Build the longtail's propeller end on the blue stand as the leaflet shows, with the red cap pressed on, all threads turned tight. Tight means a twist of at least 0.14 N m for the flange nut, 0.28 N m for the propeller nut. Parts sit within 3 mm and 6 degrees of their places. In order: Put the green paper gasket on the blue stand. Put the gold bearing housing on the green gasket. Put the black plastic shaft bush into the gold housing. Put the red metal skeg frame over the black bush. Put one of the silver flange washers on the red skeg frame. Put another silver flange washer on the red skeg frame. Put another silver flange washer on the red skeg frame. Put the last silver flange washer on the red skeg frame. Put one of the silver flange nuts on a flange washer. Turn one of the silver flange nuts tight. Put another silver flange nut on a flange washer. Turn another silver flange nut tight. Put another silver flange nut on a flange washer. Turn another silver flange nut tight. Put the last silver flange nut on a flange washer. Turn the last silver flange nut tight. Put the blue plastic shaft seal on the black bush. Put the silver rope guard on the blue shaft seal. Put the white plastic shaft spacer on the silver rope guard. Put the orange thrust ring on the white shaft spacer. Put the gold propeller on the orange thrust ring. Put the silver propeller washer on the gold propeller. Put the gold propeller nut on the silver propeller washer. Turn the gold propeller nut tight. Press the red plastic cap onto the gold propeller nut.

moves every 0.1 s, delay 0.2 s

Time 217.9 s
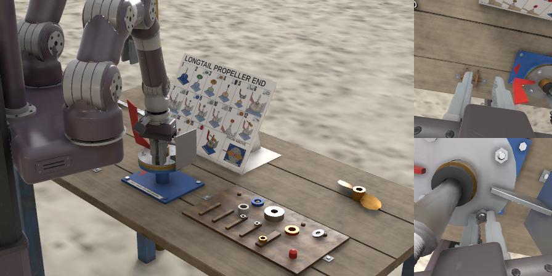C525 R467711665500600499579499439012e459592633 L442659741500600500571500430030e418555696

R499499500501510500510
R501499498501477500500
R503499496500453500500
R503500496500442500500
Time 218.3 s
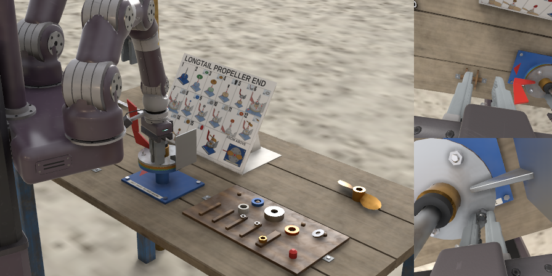C525 R467711666500600499568499426022e458592633 L442659741500600500571500430030e418555696

R504500497500440500500
R504499498500439500500
R504499499501439500500
R504499500501439500500
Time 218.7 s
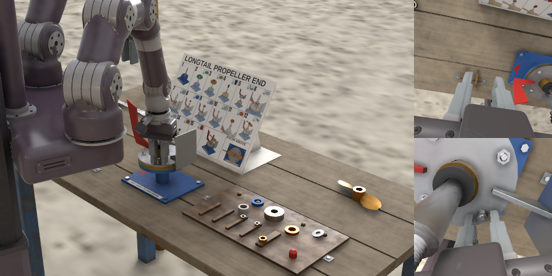C525 R469711665500600499600500493022e460592633 L442659741500600500571500430030e418555696

R503499500500444499500
R502499500500464499500
R500500500500491500478
R498499498500523500500
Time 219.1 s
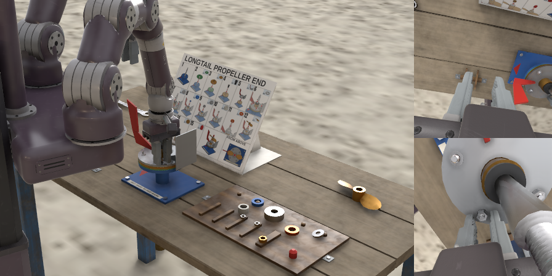C525 R470711665500600499573500569022e461592633 L442659741500600500571500430030e418555696

R497499497500547500500
R496499497500558500500
R495499498500560500500
R495499499500561500500
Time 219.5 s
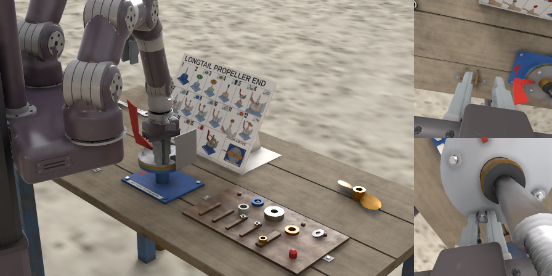C525 R469711665500600499597500524014e460592633 L442659741500600500571500430030e418555696

R495499500500561500500
R496499501500560500500
R496499501500556500500
R498499500501536500500
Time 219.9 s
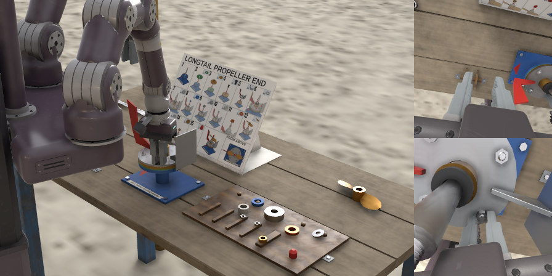C525 R468711665501600499586499448014e459592634 L442659741500600500571500430030e418555696

R499499499501514500500
hold
hold
R499499498500500500510
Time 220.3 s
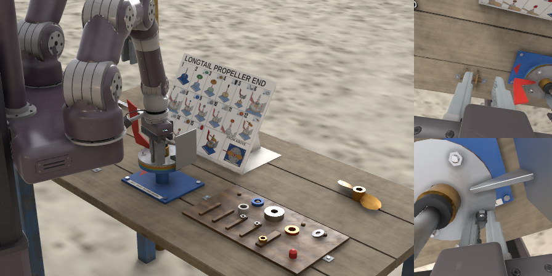C525 R467711666501600499556499417014e458592634 L442659741500600500571500430030e418555696

R499499498500500500509
R500499499500496500500
R501499498500480500500
R502499497500463500500
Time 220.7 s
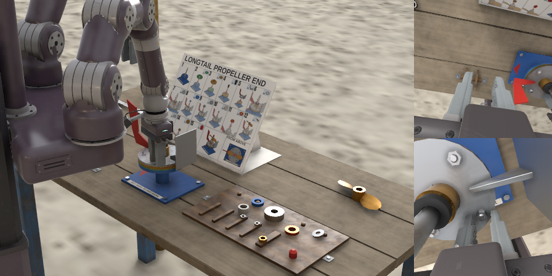C525 R467711666500600499556499417023e458592634 L442659741500600500571500430030e418555696

R503498497501455500500
R503499497501453500500
R503499497500453500500
R503499498500453500500
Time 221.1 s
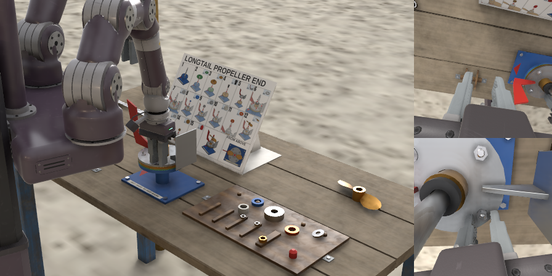C525 R468711665500600500591500458023e459591633 L442659741500600500571500430030e418555696

R503499499500453500500
R503499500500456499500
R502499500500472499500
R500499499500490500477
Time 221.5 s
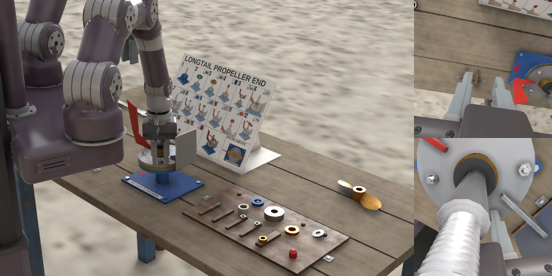C525 R469711665500600500597500525023e460591633 L442659741500600500571500430030e418555696

hold
hold
R500499499500500500500
R500499499500502500500
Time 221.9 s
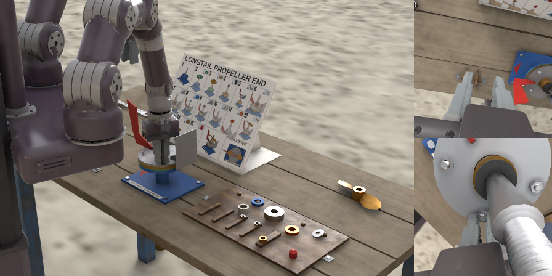C525 R470711665500600500591500541012e460592633 L442659741500600500571500430030e418555696

R499499498500514500500
R498499498500526500500
R497499498500532500500
R497499498500533500500
R497499499500534500500
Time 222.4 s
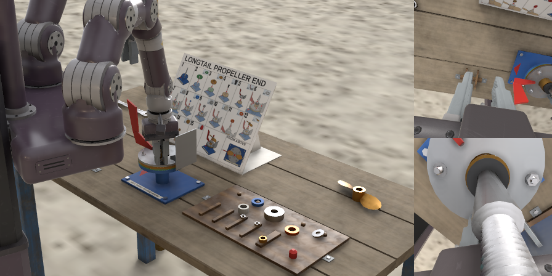C525 R469711665500600499599500517012e460591633 L442659741500600500571500430030e418555696

R497499499500532500500
R498499499500521500500
hold
hold
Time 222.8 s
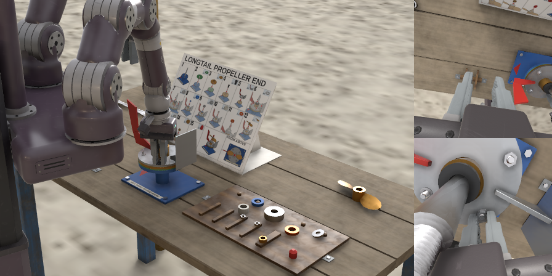C525 R468711665501600499596499471014e459591633 L442659741500600500571500430030e418555696

hold
R500499499501500500511
hold
hold
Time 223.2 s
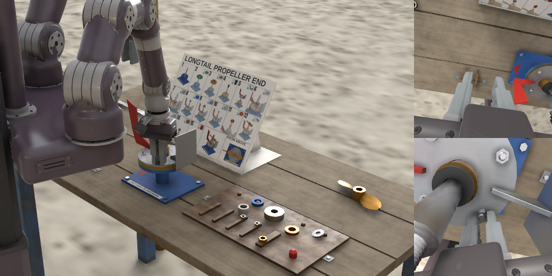C525 R468711665501600499595499470015e459591633 L442659741500600500571500430030e418555696

hold
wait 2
R499487498
R499475496
R500470486500499500500
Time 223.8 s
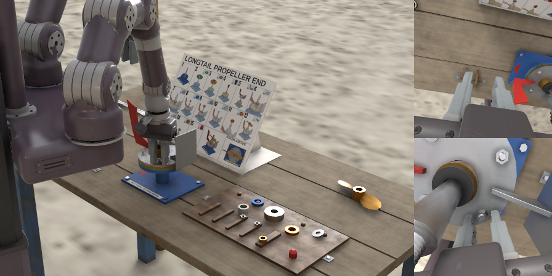C525 R468709665501600500595499470024e459590633 L442659741500600500571500430030e418555696

R501472472500497500500
R502482456500493500500
R504494443499490500500
R508502439499489500500
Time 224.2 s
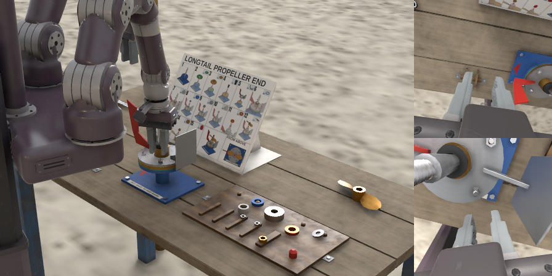C525 R469698654501600500597500475024e459578625 L442659741500600500571500430030e418555696

R514506441499489500500
R527511451499489500500
R540517462499489499500
R550521474500489499500e541520488
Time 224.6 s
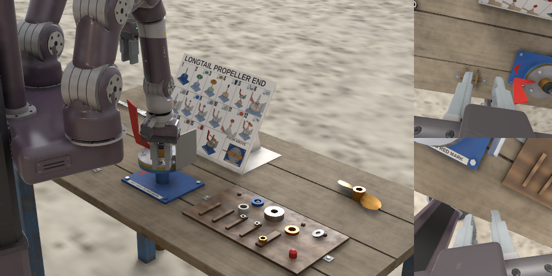C525 R477701629500600500600500493024e467575616 L442659741500600500571500430030e418555696

R554523484500489500500e541525488 Le499500499
R557524493500489500500
R557524497500488499500
R556524501500488498500
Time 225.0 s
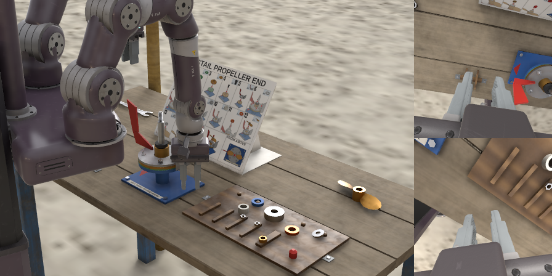C525 R497710624499600500600501507024e484585611 L442659741500600500571500430030e418555696

R555524504500489498500
R549522504500490499500
R541517504500492499500
R524509502
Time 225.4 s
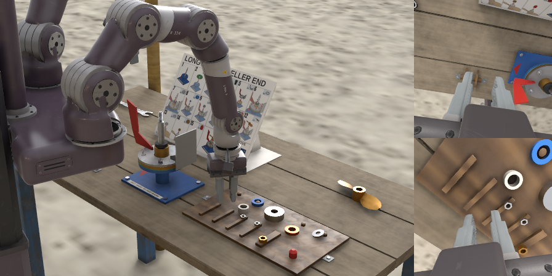C525 R521721626499600500597501524024e497599609 L442659741500600500571500430030e418555696

R508503500500498498500
hold
hold
hold
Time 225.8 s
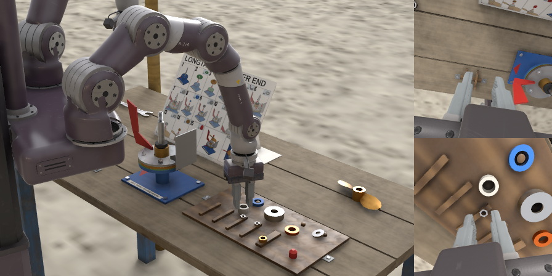C525 R525723626500600500596500527024e499602609 L442659741500600500571500430030e418555696

hold
R501500500
R501500500
hold
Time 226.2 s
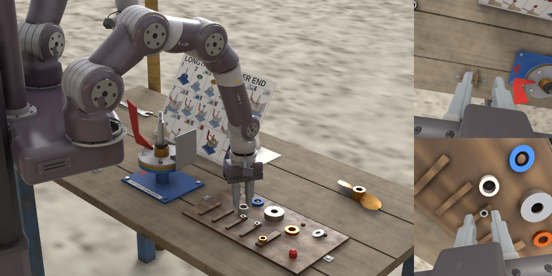C525 R525723627500600500596500527024e499603609 L442659741500600500571500430030e418555696

hold
R499509499501501500500
R499518499
R500520499
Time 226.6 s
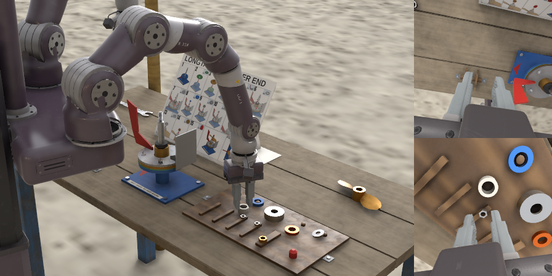C525 R525725627500600500596499527024e500604609 L442659741500600500571500430030e418555696

R500516500500500500500
R499509499
hold
hold
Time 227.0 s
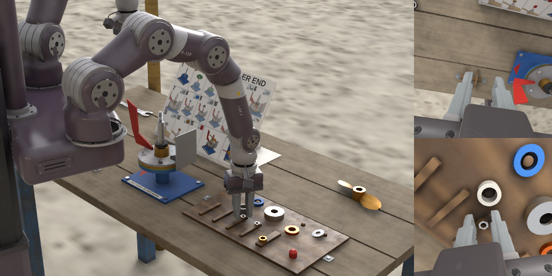C525 R525732627500600500596500526024e501611610 L442659741500600500571500430030e418555696

hold
hold
hold
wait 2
R499499499500500500476
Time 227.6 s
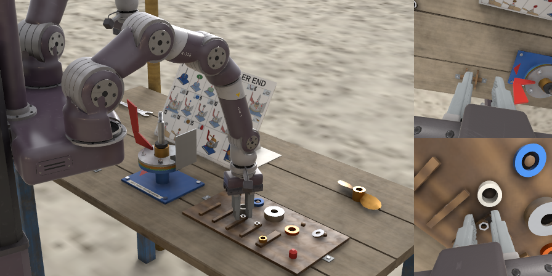C525 R525732627500600500596500526024e501611610 L442659741500600500571500430030e418555696

hold
hold
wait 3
R499485499
R498470501
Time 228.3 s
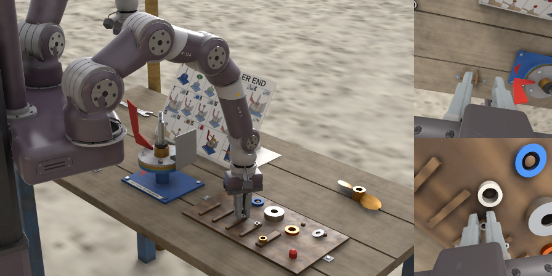C525 R525732627500600500596500526012e501611610 L442659741500600500571500430030e418555696

R493455506500498500500
R488445511500496501500
R486440514500495501500
R485439515500495501500
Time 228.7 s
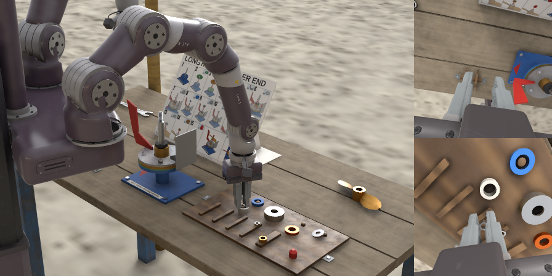C525 R523718629501600501596499528012e496595610 L442659741500600500571500430030e418555696

R486439516500495501500
R485440516499495501500
R482443519499495501500
R478445524500494501500
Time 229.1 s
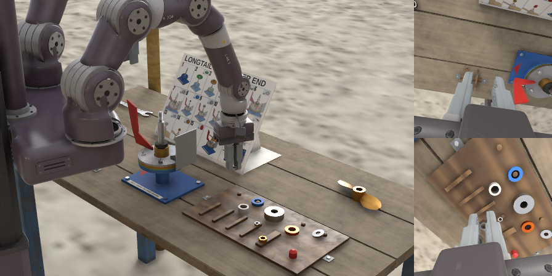C525 R518692636501600501594499535012e486575609 L442659741500600500571500430030e418555696

R473450530500494501500
R469457534500495501500
R466465539500495501500
R463473543500495501500
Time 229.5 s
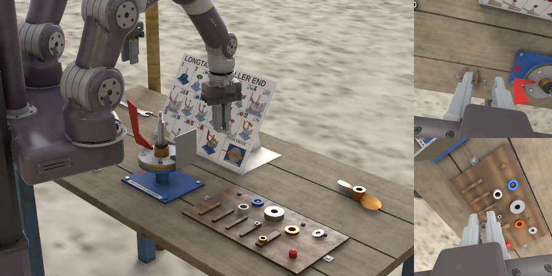C525 R508671647501600500591499542012e474563609 L442659741500600500571500430030e418555696

R460483546501495501500
R459491547501495501500
R459499547501495501500
R459506547501495501500
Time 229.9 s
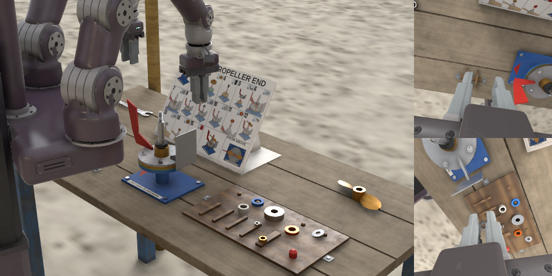C525 R493661665501600500587499549012e465563617 L442659741500600500571500430030e418555696

R461517544501495501500
R464528541501495501500
R470541534501495500500
R477550526501495500500
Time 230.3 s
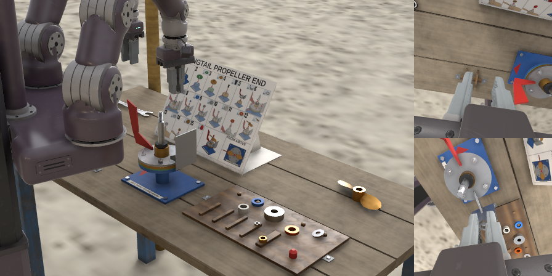C525 R477666685500600499584500555012e459574630 L442659741500600500571500430030e418555696

R485557516502494500500
R491560509502495500500
R496555503502496500500
R498545500501496500500
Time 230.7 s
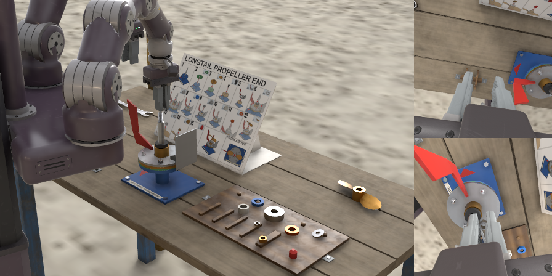C525 R469688695500600499579500561012e456593640 L442659741500600500571500430030e418555695

R499526499
hold
R500500499
hold
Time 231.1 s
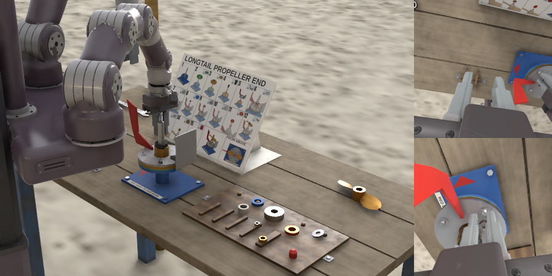C525 R468703696500600500576500565012e457602642 L442659741500600500571500430030e418555695

hold
hold
R500508499
R500516499
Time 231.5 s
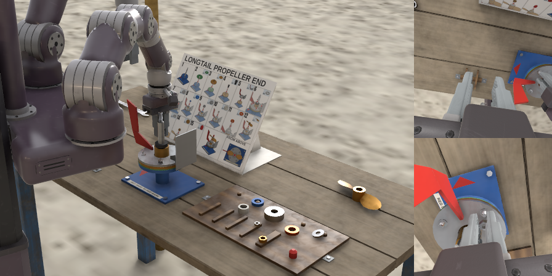C525 R468704696500600500576500564012e457602642 L442659741500600500571500430030e418555695

R500515499500500500500
R500508499
R499505499
R499504498
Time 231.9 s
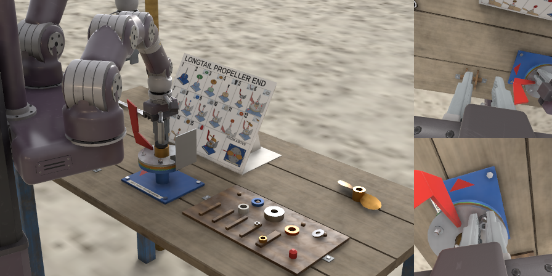C525 R468709696500600499576500564012e457607643 L442659741500600500571500430030e418555695

hold
hold
R501500499500522500500
R502500500500544500500
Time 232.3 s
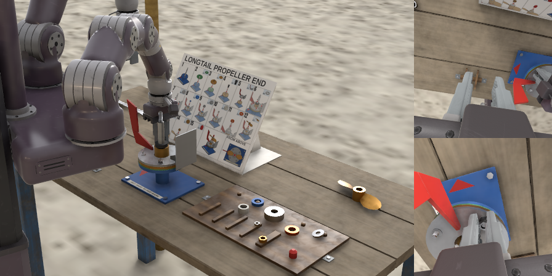C525 R468710696500600500578500562012e457608643 L442659741500600500571500430030e418555696

R502500500500554500500
R503500499500555500500
R503500498500554500500
R502500498500554500500
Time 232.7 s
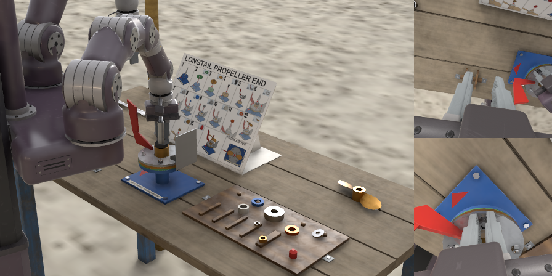C525 R469710696500600499599499489012e457609643 L442659741500600500571500430030e418555696

R502500497500554500500
R502500497500550500500
R501500498500532500500
R500500498500508500510
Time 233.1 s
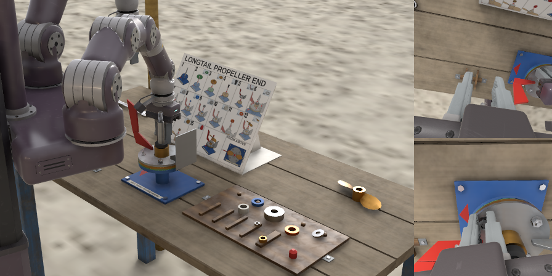C525 R470710696500600499571499429012e458609643 L442659741500600500571500430030e418555696

R499500500500477500500
R497499500500452500500
R496497500501441500500
R496497500501440500500
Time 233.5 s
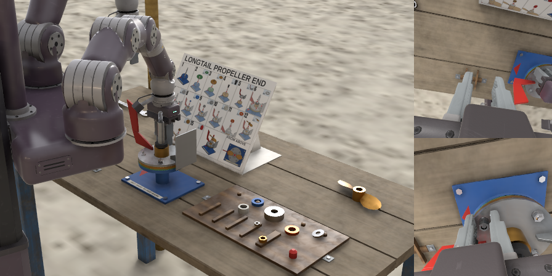C525 R470710696500600499591499459022e458609643 L442659741500600500571500430030e418555696

R497499499500440500500
R497499498500439500500
R497499497500439500500
R497499497500444500500
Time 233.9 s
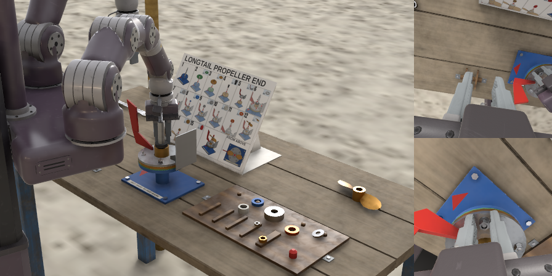C525 R469710696500600499594500534022e457608644 L442659741500600500571500430030e418555695

R498499497500465500500
R499499498500491500478
R501499499500522500500
R502499500500547500500
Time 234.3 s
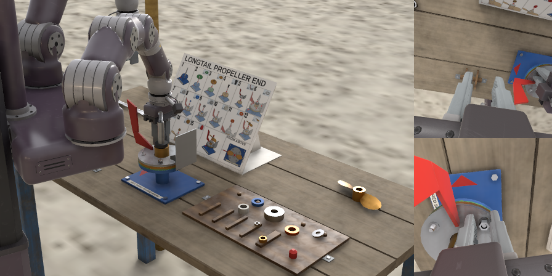C525 R468710696500600499565501576022e457608643 L442659741500600500571500430030e418555695

R503499500500559499500
R503499499500561499500
R503499498500560500500
R503499498500560500500
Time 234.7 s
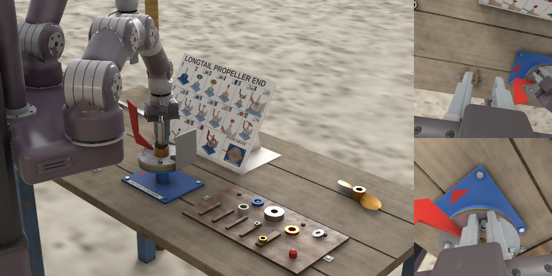C525 R469710696500600499600500510014e457609644 L442659741500600500571500430030e418555695

R502499497500561500500
R502499497500557500500
R501499497500535500500
R500499498500509500510
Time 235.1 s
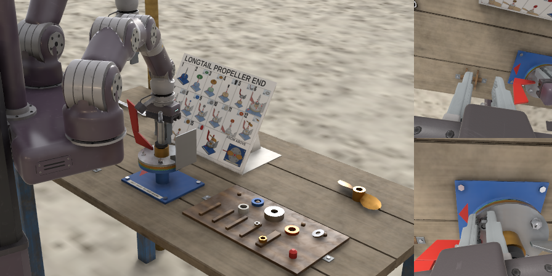C525 R470710696500600499567499425014e458609643 L442659741500600500571500430030e418555695

R498499499500478500509
R497499500501453500500
R497499500501441500500
R497499500500440500500
